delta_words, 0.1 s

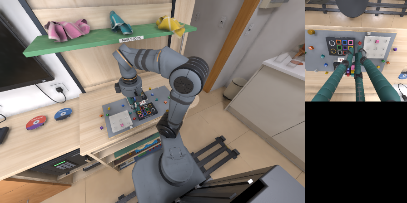R -100 464 369, -1 100 0, -33 0 -95, 16. Base. Head -24 48. Camera 582, 0 74 67, 100 0 0

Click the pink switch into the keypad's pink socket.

R left 32 down 15 near 18 ccw 14 open 14 B500500500
